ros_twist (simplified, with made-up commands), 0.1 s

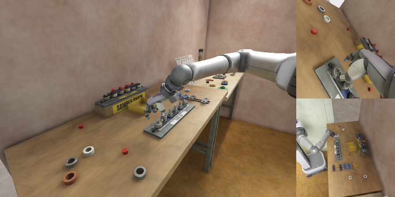R 473 -195 64, 0 0 -100, 100 1 0, 28, tips 13 11 104, 13 67 106, 5 36 58, -8 34 51. Base. Camera 288 235 340, 40 -83 -38, -91 -41 -6

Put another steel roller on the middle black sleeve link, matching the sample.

twist: {linear: {x: 0.129, y: 0.174, z: 0.004}, angular: {x: 0.00, y: 0.00, z: 0.00}}
gripper: {position: 0.029}
thumb: {thumb_x: 0.000, thumb_y: 0.000, thumb_z: 0.000}
index: {index_x: 0.000, index_y: 0.000, index_z: 0.000}
middle: {middle_x: 0.000, middle_y: -0.002, middle_z: 0.013}
ring: {ring_x: 0.000, ring_y: 0.003, ring_z: 0.019}
cmd_vel: {linear: {x: 0.000, y: 0.000}, angular: {z: 0.00}}
